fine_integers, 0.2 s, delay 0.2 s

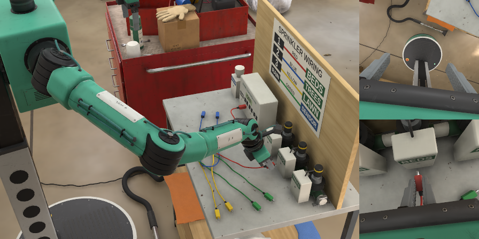R 684 -487 53, 49 -9 -87, -17 -99 0, 13. L 430 122 391, 0 0 -100, 0 -100 0, 110. Base. Camera -29 -1411 1167, 30 72 -62, 91 -41 -4
68376,-48674,5334,29841,-2591,7886,1279,43012,12201,39139,-31394,-9,28,11000,0,0,0

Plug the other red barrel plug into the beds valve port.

69007,-49091,5676,29841,-2590,7885,0,42985,12210,39145,-31400,-9,14,11000,7,0,0
